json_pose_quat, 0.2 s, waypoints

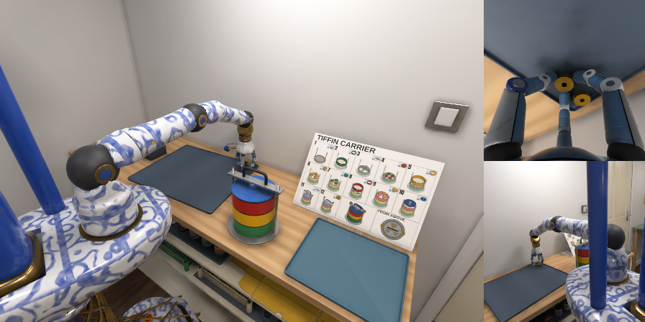R 684 176 22, 0 0 -100, 81 58 0, 29, tips 0 -22 147, 21 12 146, -20 11 147. Base. Camera 23 -621 648, 54 68 -50, 78 -63 0
{"arm": {"position": [0.684, 0.176, 0.022], "rotation": [0.000, -0.456, -0.890, 0.000], "gripper": 0.029, "thumb": [0.000, -0.022, 0.147], "index": [0.021, 0.012, 0.146], "middle": [-0.020, 0.011, 0.147]}, "base": [0.000, 0.000, 0.000]}

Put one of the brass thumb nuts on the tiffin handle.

{"arm": {"gripper": 0.011, "thumb": [0.000, -0.017, 0.147], "index": [0.017, 0.010, 0.146], "middle": [-0.015, 0.008, 0.147]}}
